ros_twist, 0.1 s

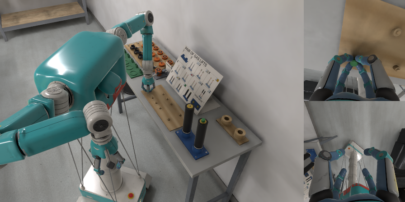R 308 -401 437, 0 0 -100, -100 8 0, 62, tips 0 -38 123, 38 0 123, 0 38 123, -38 0 123. L 147 454 20, 0 0 -100, 97 24 0, 13, tips 0 12 122, 13 0 122, 0 -14 122, -13 0 122. Base. Camera 592 -782 1120, -24 70 -67, 95 31 -1

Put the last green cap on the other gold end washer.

right_twist: {linear: {x: 0.000, y: 0.000, z: 0.000}, angular: {x: 0.00, y: 0.00, z: 0.00}}
right_gripper: {position: 0.062}
right_thumb: {thumb_x: 0.000, thumb_y: 0.000, thumb_z: 0.000}
right_index: {index_x: 0.000, index_y: 0.000, index_z: 0.000}
right_middle: {middle_x: 0.000, middle_y: 0.000, middle_z: 0.000}
right_ring: {ring_x: 0.000, ring_y: 0.000, ring_z: 0.000}
left_twist: {linear: {x: 0.068, y: -0.060, z: 0.156}, angular: {x: 0.00, y: 0.00, z: 0.00}}
left_gripper: {position: 0.000}
left_thumb: {thumb_x: 0.000, thumb_y: 0.000, thumb_z: 0.000}
left_index: {index_x: 0.000, index_y: 0.000, index_z: 0.000}
left_middle: {middle_x: 0.000, middle_y: 0.000, middle_z: 0.000}
left_ring: {ring_x: 0.000, ring_y: 0.000, ring_z: 0.000}
cmd_vel: {linear: {x: 0.000, y: 0.000}, angular: {z: 0.00}}
